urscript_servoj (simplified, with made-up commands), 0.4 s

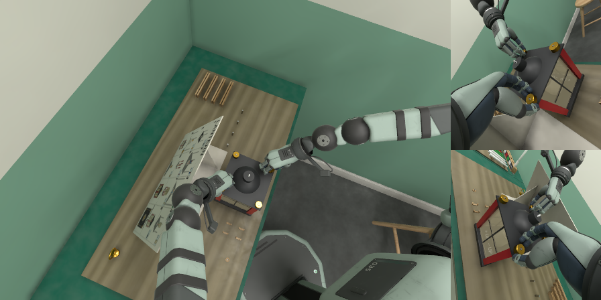R joints 132 22 36 111 4 -11 -67, 467 -20 193, 2 6 -100, 34 94 6, 26, tips 12 20 104, 20 58 106, 5 58 105, -8 34 53. L joints 133 36 24 101 0 -35 -89, 495 153 192, 1 -7 -100, -17 98 -7, 24, tips 12 -21 105, 20 -57 105, 5 -58 105, -8 -34 53. Torso joints 726. Base. Camera 388 274 880, 28 -27 -92, -53 -85 8
right: servoj([2.2955, 0.3861, 0.6343, 1.9449, 0.0694, -0.2007, -1.1616])
right: rq_move(174)
right: set_thumb([0.012, 0.020, 0.104])
right: set_index([0.020, 0.058, 0.106])
right: set_middle([0.005, 0.058, 0.105])
right: set_ring([-0.008, 0.034, 0.053])
left: servoj([2.3253, 0.6198, 0.4149, 1.7692, 0.0064, -0.6157, -1.5552])
left: rq_move(178)
left: set_thumb([0.012, -0.021, 0.105])
left: set_index([0.020, -0.057, 0.105])
left: set_middle([0.005, -0.058, 0.105])
left: set_ring([-0.008, -0.034, 0.053])
set_torso([0.726])
set_base([0.000, 0.000, 0.0000])

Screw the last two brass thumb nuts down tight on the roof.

right: servoj([2.1382, 0.2114, 0.5724, 1.4825, -0.1774, -1.0029, -1.7319])
right: rq_move(175)
right: set_thumb([0.013, 0.021, 0.104])
right: set_middle([0.005, 0.059, 0.105])
right: set_ring([-0.009, 0.034, 0.055])
left: servoj([2.4637, 0.6034, 0.4517, 2.1312, 0.2850, 0.1522, -0.7786])
left: rq_move(179)
left: set_thumb([0.013, -0.021, 0.105])
left: set_index([0.020, -0.058, 0.106])
left: set_ring([-0.008, -0.034, 0.055])
set_base([0.000, 0.000, 0.0001])
